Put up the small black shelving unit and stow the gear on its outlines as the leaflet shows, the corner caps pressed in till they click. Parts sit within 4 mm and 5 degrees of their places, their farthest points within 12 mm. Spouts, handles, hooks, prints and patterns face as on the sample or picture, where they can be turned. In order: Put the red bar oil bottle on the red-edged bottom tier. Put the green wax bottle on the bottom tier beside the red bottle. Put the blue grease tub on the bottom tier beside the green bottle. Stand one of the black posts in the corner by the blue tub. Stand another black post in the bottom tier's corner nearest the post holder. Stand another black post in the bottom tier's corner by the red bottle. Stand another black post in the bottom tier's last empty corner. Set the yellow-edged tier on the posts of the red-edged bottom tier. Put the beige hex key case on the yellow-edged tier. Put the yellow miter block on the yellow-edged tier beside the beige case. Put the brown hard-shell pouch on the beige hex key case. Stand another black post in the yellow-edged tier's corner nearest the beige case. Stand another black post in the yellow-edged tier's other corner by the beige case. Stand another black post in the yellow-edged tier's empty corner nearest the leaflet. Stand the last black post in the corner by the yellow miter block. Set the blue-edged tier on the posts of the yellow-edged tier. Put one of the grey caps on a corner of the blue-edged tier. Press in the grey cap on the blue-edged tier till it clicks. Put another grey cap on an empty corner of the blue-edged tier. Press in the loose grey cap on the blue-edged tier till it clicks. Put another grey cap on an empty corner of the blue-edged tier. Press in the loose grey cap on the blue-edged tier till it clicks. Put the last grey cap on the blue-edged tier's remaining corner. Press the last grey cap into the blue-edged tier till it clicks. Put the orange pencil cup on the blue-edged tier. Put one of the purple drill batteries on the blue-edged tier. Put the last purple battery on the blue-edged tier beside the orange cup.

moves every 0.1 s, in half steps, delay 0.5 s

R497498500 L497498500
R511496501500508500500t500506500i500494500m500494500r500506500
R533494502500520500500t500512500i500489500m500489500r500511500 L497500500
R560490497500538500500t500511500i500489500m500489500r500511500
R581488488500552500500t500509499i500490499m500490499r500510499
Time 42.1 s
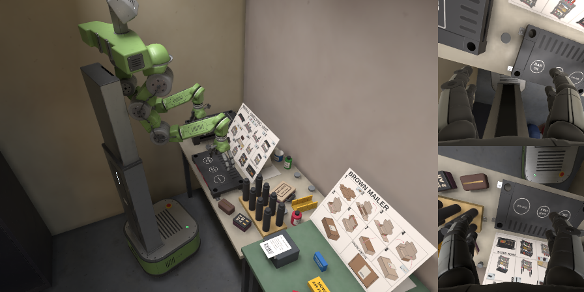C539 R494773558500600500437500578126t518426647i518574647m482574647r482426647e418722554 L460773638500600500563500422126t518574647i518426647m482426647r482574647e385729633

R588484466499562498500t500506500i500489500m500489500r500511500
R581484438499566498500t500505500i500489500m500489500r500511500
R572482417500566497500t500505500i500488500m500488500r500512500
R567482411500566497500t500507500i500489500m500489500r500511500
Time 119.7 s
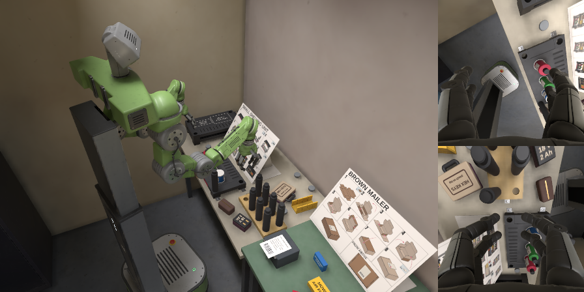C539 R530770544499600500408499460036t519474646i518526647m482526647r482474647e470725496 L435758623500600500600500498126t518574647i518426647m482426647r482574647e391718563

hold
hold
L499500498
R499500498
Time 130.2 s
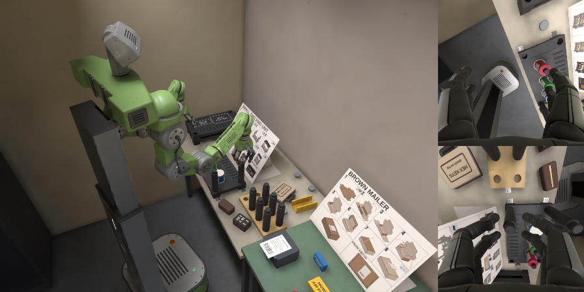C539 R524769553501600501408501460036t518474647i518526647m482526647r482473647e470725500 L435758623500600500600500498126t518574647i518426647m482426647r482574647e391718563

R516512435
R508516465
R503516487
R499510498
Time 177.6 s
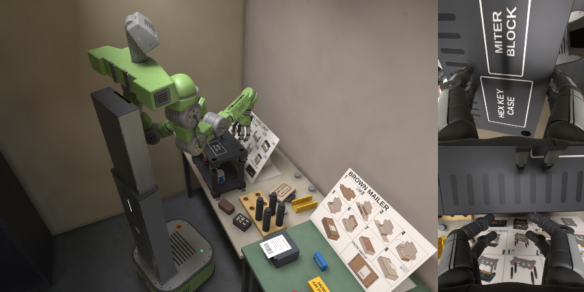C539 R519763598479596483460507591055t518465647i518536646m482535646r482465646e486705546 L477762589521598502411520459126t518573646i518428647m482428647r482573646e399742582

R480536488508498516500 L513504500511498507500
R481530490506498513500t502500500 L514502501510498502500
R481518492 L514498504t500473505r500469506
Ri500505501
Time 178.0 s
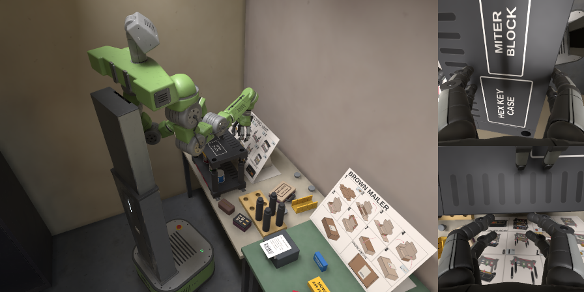C539 R519763598479596484460506592055t518465647i518535646m482535646r482465646e486705546 L477763589520598502411519459126t519573646i518428647m482428647r482573646e399742582

hold
hold
R479512497496496508500 L513488510499496498500
R480516498495496512500i500506501 L516488513495496504500r500469506
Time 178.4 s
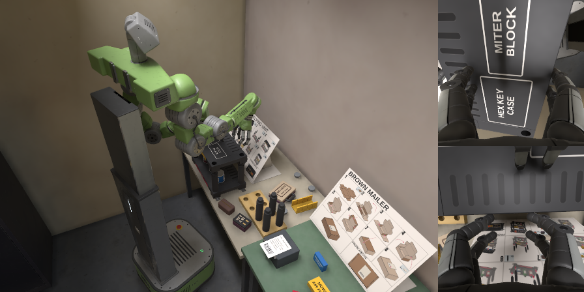C539 R519768597473596489461499592055t518464647i518535646m482535646r482465646e487708544 L477765588514599507409516461126t519573647i518428647m482428647r482573646e401741581

R482518500t503501500 L516492513e520482502
R482518497 L516498510500498497500e511492501
R480514491 L513498503e504500499
R476510486t502502500i500507501 L509496498e504504499
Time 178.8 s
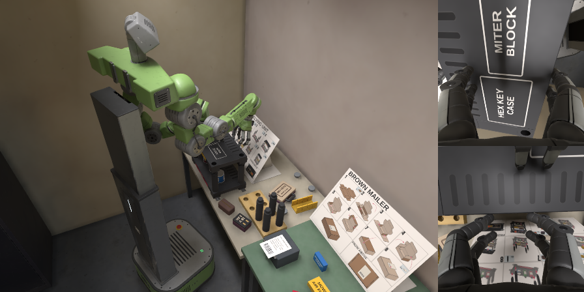C539 R519769597472596489461499592055t518464647i518535647m482535646r482465646e487708544 L477766588513599508409515461126t518573647i518428647m482428647r482573646e401741581

R476508486501498502500 L509498498506498492500t501474505r500469506e500506497
R477512488504498499500 L511502501508498491500e496508498
R478518492 L512506505
R479524494t502502500i500507501 L514508507504496492500
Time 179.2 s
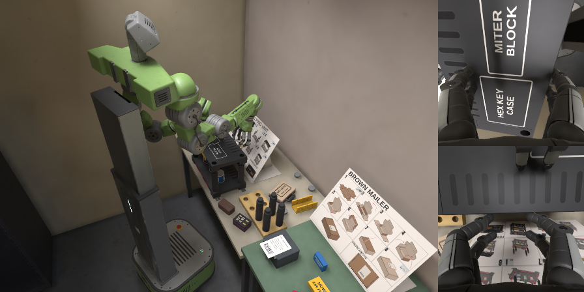C539 R520771598469594487460499592055t518464647i518534647m482535646r482465646e489708546 L478767589510599505409511460126t518573647i518428647m482428647r482573646e402738582

R482528497i500507501 L516512510r500469505
R482526497 L516508510
R479516497
R481506495 L515488509
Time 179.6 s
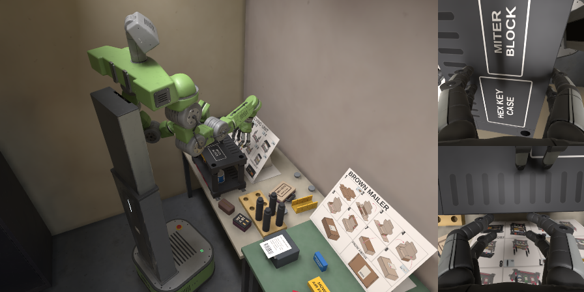C539 R519772597471595490460498592055t518464647i518535647m482535646r482465646e487710544 L477768588512599507409513461126t518572647i518428647m482428647r482572646e400739581

Ri500508501 L515488509503498495500
Lt501475505
Rt502503500
Lr500469506
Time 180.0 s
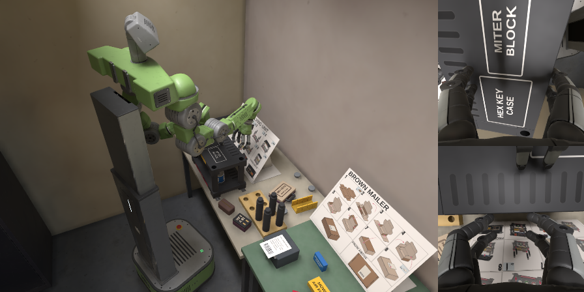C539 R519775597471595490460498592055t518464647i518535647m482535646r482465646e487712544 L477772588512599507409514460126t518572647i518428647m482428647r482572646e399741581

R481506495 L512488505
R486504499 L493488498
R493502501 L475488489
R496502501t502503499i500509500 L464488485t500480503
R497500503i500507500 L467490486t500489501r500482502
R504498505i500503500 L480494491t500498500r500492501
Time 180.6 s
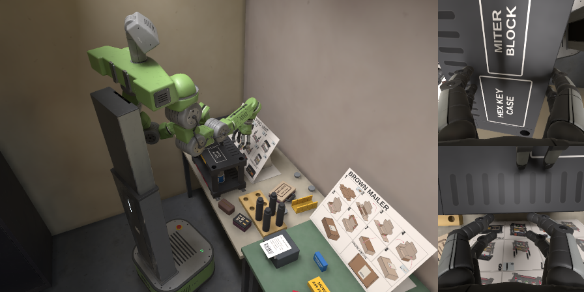C539 R519775597471595490460498592055t518464647i518535647m482535646r482465646e487712544 L477772588512599508409514460126t519572647i518428647m482428647r482572646e399741581

R511496504i500496500 L491498495t500512498r500502500
R510496502t499499500i500493499 Lt500519496r500517497
R504498499t498498500 Lt500517496r500523495
Lr500520495
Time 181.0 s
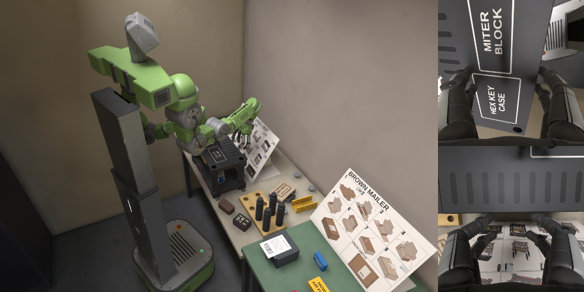C539 R519776597470595489459498591060t520465647i518541647m482535646r482465646e488711545 L471770586514599509410516460108t519552651i518428647m482428647r482551652e393741581

R499498498i500498500 Lt499504499r500512497
hold
Lt500501500
R497498500
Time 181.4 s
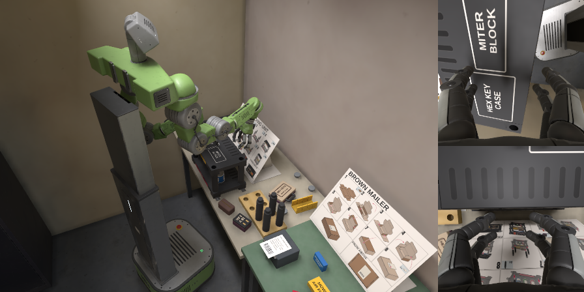C539 R521775599469595489460498591056t520466646i518538647m482535646r482465646e490710546 L470770585514599509410517460121t519565648i518428647m482428647r482555651e391741581

L497500500
R497500500 L497500500
hold
hold
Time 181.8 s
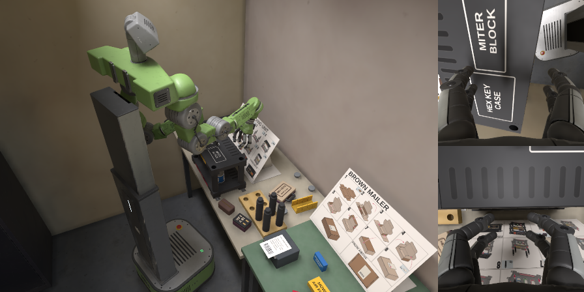C539 R521775598470595489460498591054t519465646i518535646m482535646r482465646e490710547 L469770585514599509410517460126t518572647i518428647m482428647r482571647e391741581

hold
R500476497 L498476501
R507460489502498499500 L497456513500496500500
R526468463505494496500 L494456549496484501500
R545494432506490492500t500497500i500503500m500503500r500497500 L488470585494470502500
R561512416508488491500t500491500i500509500m500509500r500491500 L485482608493462504500
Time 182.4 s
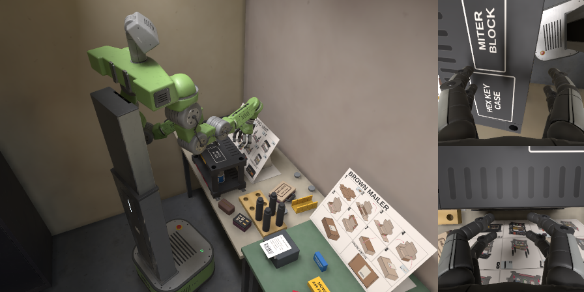C539 R521775599470595489460498591054t519465646i518535646m482535646r482465646e490710547 L469770585514599509410517460126t519572647i518428647m482428647r482572647e391741581

R565522412507488489500t500486500i500514500m500514500r500486500e503542453 L483488615493460504500
R567528411505488491500t500483500i500517500m500517500r500483500e504546455 L476494616493460504500
R564528411507486489500t500483500i500518500m500518500r500482500 L468494615494458505500
R564526411507486489500t500488500i500513500m500513500r500487500 L457492611495458504500
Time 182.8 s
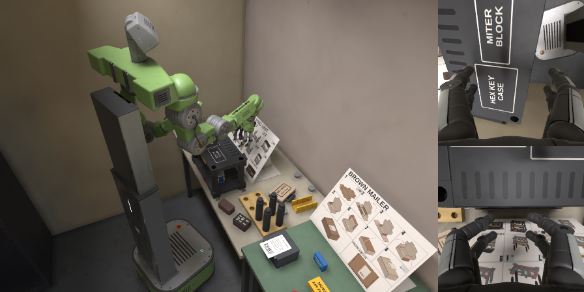C539 R523770596471595490458497591054t519465646i518535646m482535646r482465646e490708544 L469764589514599508412516455126t519572647i518428647m482428647r482572647e392738581

R562524412505486488500 L447492606495458504500
R566524414504486486500 L437494599497458505500
R568526416504486486500 L428492595497458505500
R574528423505486488500 L425492591497460505500
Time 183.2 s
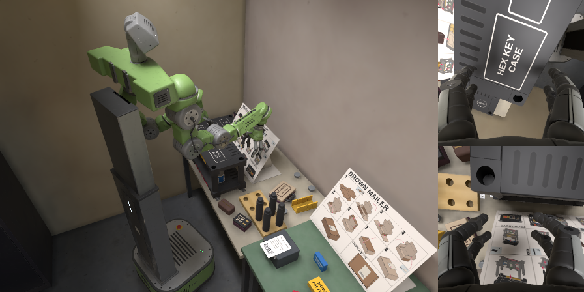C539 R536774578478597493450495587082t519451646i518548647m482548647r482452647e490716534 L466761612509599505427510432126t519572647i518428647m482428647r482572647e397734583

R582528432505486488500 L425494585498460507500
R592530455504486486500 L437496568498468507500
R593538475504486486500 L451496551499476506500
R576560492504490489500e534500503 L473498527e493456501
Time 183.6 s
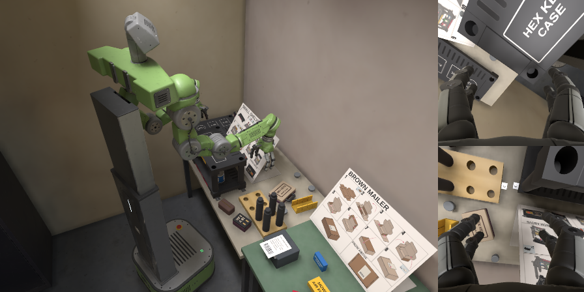C539 R550780560486599496441495581106t519439646i518561647m482561647r482439647e491723526 L456760634505600502450504414126t519572647i518428647m482428647r482572647e399729588

R550580500502494490500e536504506 L489498509501496502500
R524576504
R507560502
R500538503
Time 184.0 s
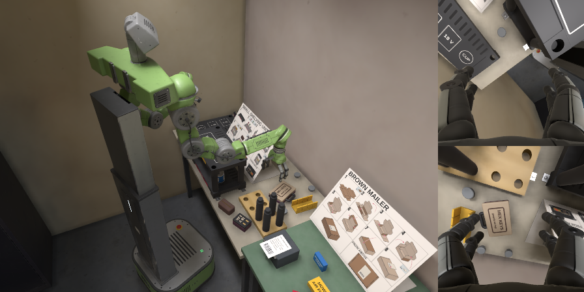C539 R567786546494600499433497574106t519439646i518561647m482561647r482439647e498726522 L442758651501600500474500403126t519572647i518428647m482428647r482572647e399724593

R497524503
L497500500
R498502501
hold
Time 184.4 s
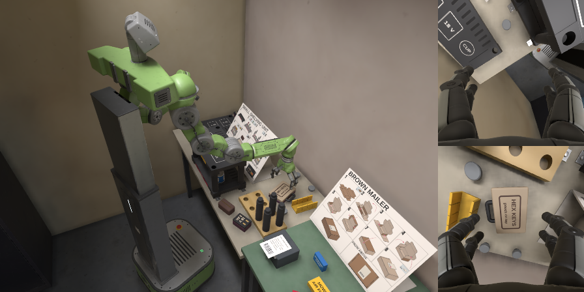C539 R579801545499600500429499571106t519439646i518561647m482561647r482439647e506726523 L439758655500600499480499402126t519572647i518428647m482428647r482572647e399719593

hold
R497510500
R498524501
R497536500500498500500
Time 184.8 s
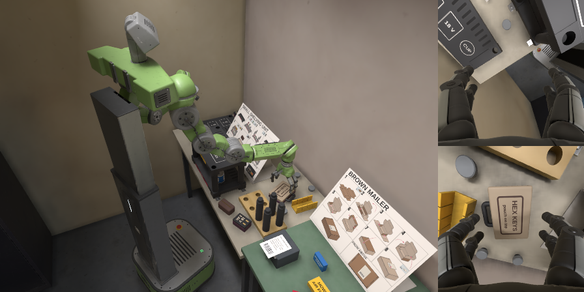C539 R579806546500600500429500571106t519439646i518561647m482561647r482439647e507726523 L439758655500600500480500402126t519572647i518428647m482428647r482572647e399719593

R500540500t500505500i500497500m500498500r500502500
R499538498t500507500i500495500m500495500r500505500
R499530498i500495500
R497518500i500495500m500495500r500505500
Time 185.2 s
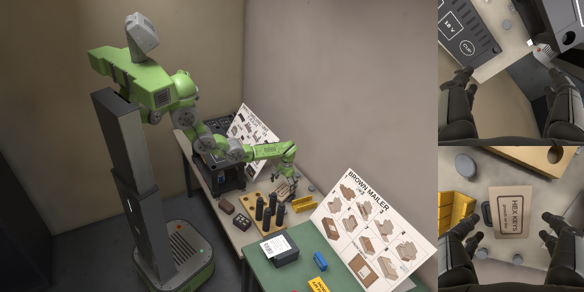C539 R579807546500600500429500571106t519439646i518561647m482561647r482439647e507726523 L439758655500600500480500402126t519572647i518428647m482428647r482572647e399719593

Ri500495500m500495500r500505500
Ri500495500m500495500r500505500
Rt500502500i500495500m500495500r500505500
R499496498t500503500i500500501m500500501r500499500
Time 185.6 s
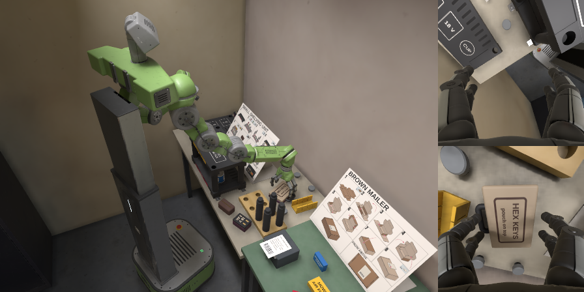C539 R579816546500600500429500570099t519443646i518559647m482559647r482441647e510725524 L439758655500600500480500402126t519572647i518428647m482428647r482572647e399719593

Rt500502501i500494501m500495501r500505501
Rt500510501i500482500m500482500r500517500
R497494500t500517500i500470498m500471498r500529498
R497484500t500520499i500469497m500469497r500532497
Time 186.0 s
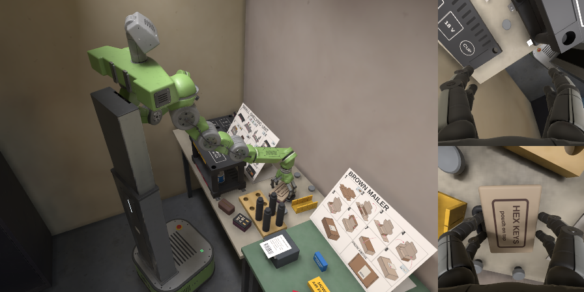C539 R579818546500600500429500570092t519446646i518554646m482554647r482446647e511724524 L439758655500600500480500402126t519572647i518428647m482428647r482572647e399719593

R497468500
R499460498
R497460500
R497472500
hold
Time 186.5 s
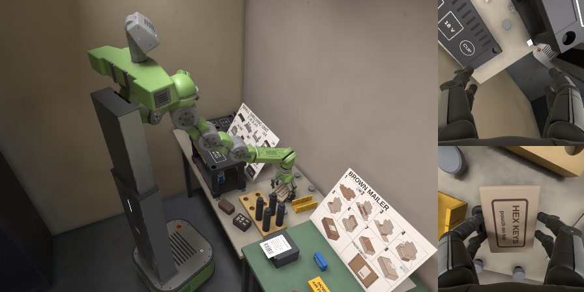C539 R579818546500600500429500570088t519447647i518551647m482551647r482447647e511725524 L439758655500600500480500402126t519572647i518428647m482428647r482572647e399719593

hold
hold
R490478503500508500500
R478454511500516500500
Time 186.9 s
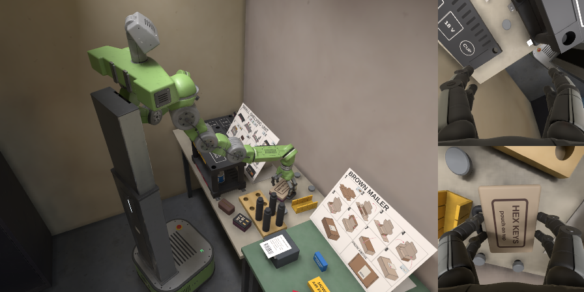C539 R579812546500600500429500570088t519447647i518551647m482551647r482447647e508726523 L439758655500600500480500402126t519572647i518428647m482428647r482572647e399719593

R464426519499528498500
R454410523498536501500
R449400529498542501500
R449398529500544500500
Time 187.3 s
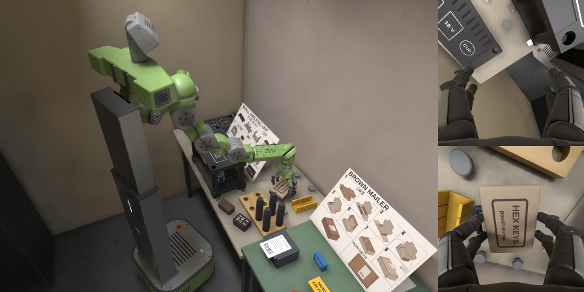C539 R579811546500600500429500570088t519447647i518551647m482551647r482447647e508726523 L439758655500600500480500402126t519572647i518428647m482428647r482572647e399719593

R449398532500546500500
R449398532500546503500
R444400536500548503500
R438406538500550503500
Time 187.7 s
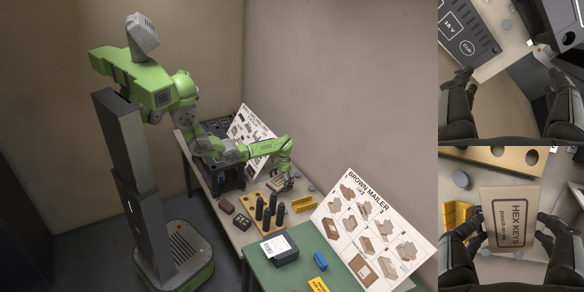C539 R573798549500600500442500582088t519447647i518551647m482551647r482447647e500728523 L439758655500600500480500402126t519572647i518428647m482428647r482572647e398719593

R431416542500552503500
R420426545500554503500
R410444548501554502500e457472504
R403458552500554500500
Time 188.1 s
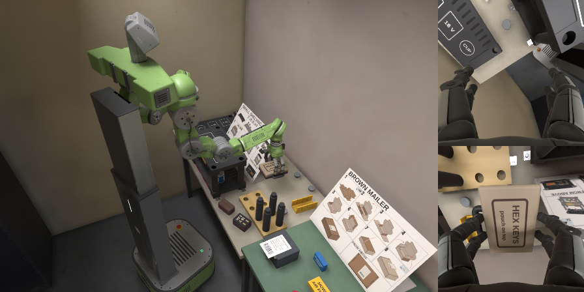C539 R563778556501600500471501596088t519447647i518551647m482551647r482447647e493724524 L439758655500600500480500402126t519572647i518428647m482428647r482572647e399719593

R398472553500550503500
R398482553500546503500
R396488553500544503500e460492499
R396490553501542502500e467506501
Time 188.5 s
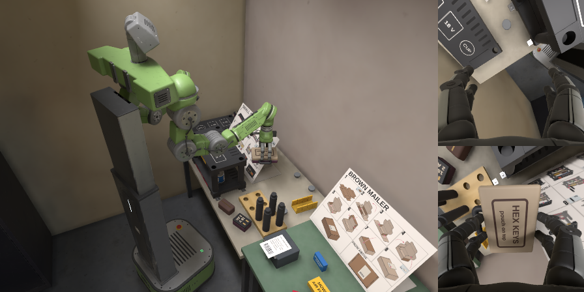C539 R552762563500600499502501600088t519447647i518551647m482551647r482447647e485716525 L439758655500600500480500402126t519572647i518428647m482428647r482572647e399719593

R396492553501540502500e470508504
R396494553500538503500e475504508 Le501498502
R394496554500538503500e478500511
R393498552500538500500e477498513
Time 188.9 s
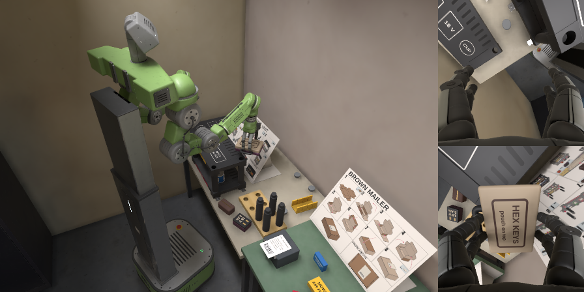C539 R530754575500600499541501591088t519447647i518551647m482551647r482447647e475711525 L438758655500600500480500402126t519572647i518428647m482428647r482572647e399719593

R394498551500536500500e480498517
R394500551501536502500e482498522
R396504553501536502500e482494525
R405510548501534502500e483494527
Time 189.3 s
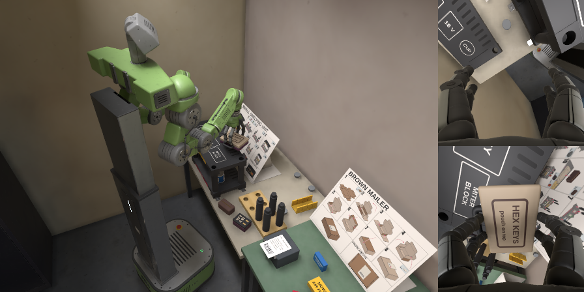C539 R509753586500600499565501576088t519447647i518551647m482551647r482447647e468713525 L439758655500600500480500402126t519572647i518428647m482428647r482572647e399719593

R431522533501524502500e487506519 Le501498502
R462532516501514502500
R485528504
R496518498
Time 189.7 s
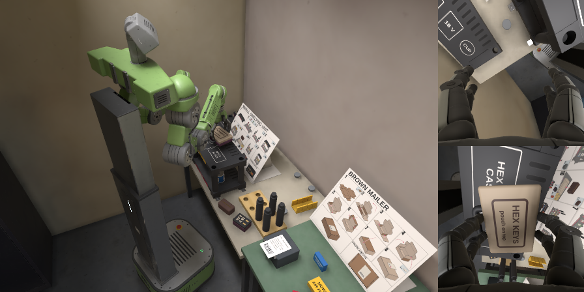C539 R488753597500600499583500556088t519447647i518551647m482551647r482447647e464713528 L438758655500600500480500402126t519572647i518428647m482428647r482572647e399719593

R500508497
R500504497
hold
hold
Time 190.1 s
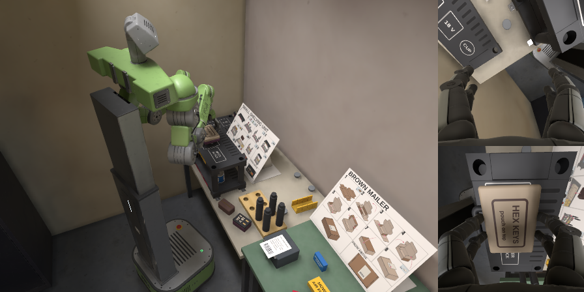C539 R474758605500600499592500540088t519447647i518551647m482551647r482447647e461714532 L438758655500600500480500402126t519572647i518428647m482428647r482572647e399719593

hold
hold
hold
R499496496
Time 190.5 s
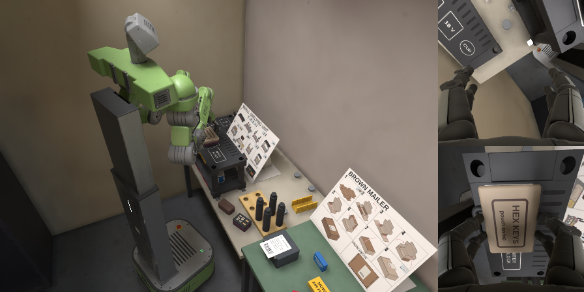C539 R473761605500600499592501540088t519447647i518551647m482551647r482447647e461715532 L438758655500600500480500402126t519572647i518428647m482428647r482572647e399719593

R501496494
hold
R500498497
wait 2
R497502497
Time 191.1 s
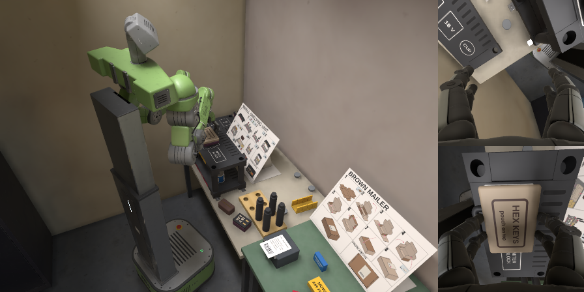C539 R473761605500600499592501540088t519447647i518551647m482551647r482447647e461715532 L438758655500600500480500402126t519572647i518428647m482428647r482572647e399719593

R496508495
R498510494503500500500
R499510496t500515500i500478499m500478499r500524499
Rt500505500i500492500m500492500r500508500
Rt500499500i500501500m500501500r500499500
Rt500499500i500501500m500501500r500499500
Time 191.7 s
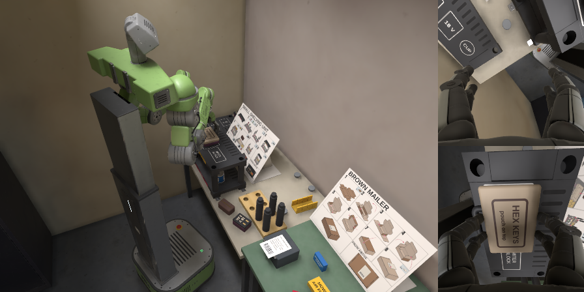C539 R474761605500600499592501540088t519447647i518551647m482551647r482447647e461715531 L438758655500600500480500402126t519572647i518428647m482428647r482572647e399719593

Rt500498500i500502500m500502500r500499500
Rt500498500i500502500m500502500r500498500
Rt500494500i500505500m500505500r500495500
Ri500505500m500505500r500494500
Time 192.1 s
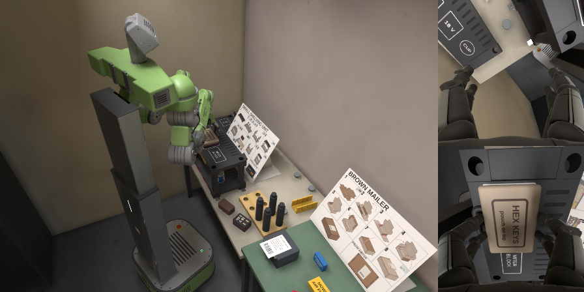C539 R473763605500600500592500540089t519447647i518552647m482552647r482447647e461717530 L438758655500600500480500402126t519572647i518428647m482428647r482572647e399719593

Rt500497500i500504500m500504500r500497500
hold
hold
Rm500501500
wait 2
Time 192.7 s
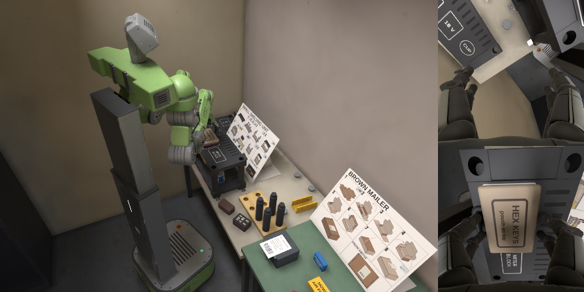C539 R473763605500600500592500540101t519440647i518558647m482557647r482441647e461717530 L438758655500600500480500402126t519572647i518428647m482428647r482572647e399719593

hold
R500478497500498500500
R508458494
R535454474500492500500
R565466454500486500500t500503500i500498500m500498500r500503500
R584480441500482500500t500509500i500492500m500493500r500508500
R593492436499482498500t500512500i500489500m500489500r500512500
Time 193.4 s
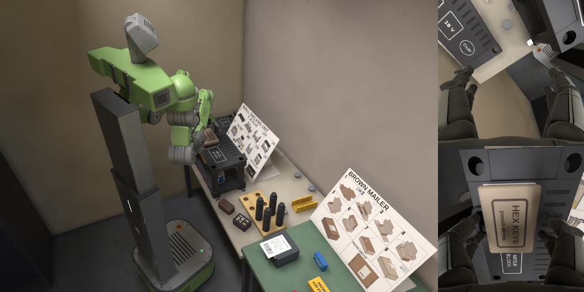C539 R473763605500600500592500540103t519440647i518559647m482560647r482440647e461717530 L438758655500600500480500402126t519572647i518428647m482428647r482572647e399719593

R596498434499482498500t500510500i500489500m500489500r500512500
R596500437499480498500t500506500i500491500m500490500r500505500
R594500438499480498500t500504500i500496500m500496500r500505500
R593500436499480498500t500504500i500496500m500496500r500504500
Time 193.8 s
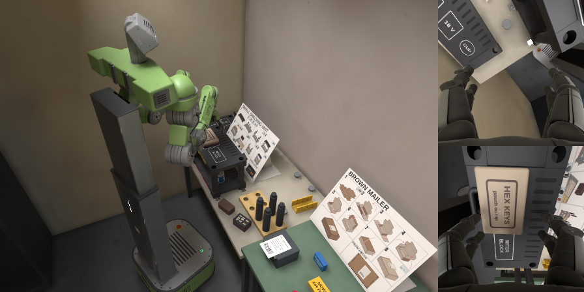C539 R482755599499600501589500546100t519441647i518558647m482559647r482442647e462713528 L438758655500600500480500402126t519572647i518428647m482428647r482572647e399719593

R594500435499480498500t500499500i500492499m500492499r500510499
R594500435499482498500i500498500m500498500r500502500
R593500436499482498500t500499500i500499500m500499500r500501500
R590498439499482498500t500503500i500503500m500502500r500497500
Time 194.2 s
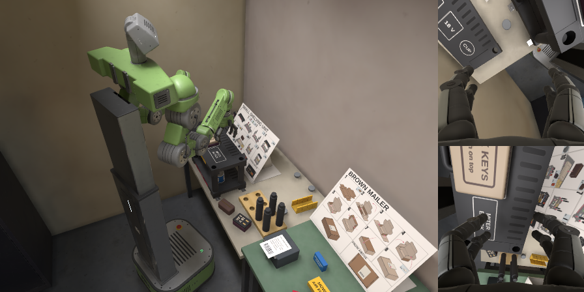C539 R502755586499600500582500558076t519453647i518546647m482546647r482453647e465714522 L438758655500600500480500402126t519572647i518428647m482428647r482572647e399719593

R573498450499484498500r500498500
R553498464500488497500
R526500481
R508498494e503494500
